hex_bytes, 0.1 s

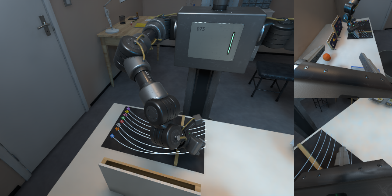R 185 509 363, 69 65 33, 53 -14 -84, 0. L 506 298 226, -91 40 -1, 18 42 89, 110. Base. Camera 529, -2 62 78, 100 4 0

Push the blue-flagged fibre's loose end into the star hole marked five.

8488077BA800800800FFF800800800800800800000800800800
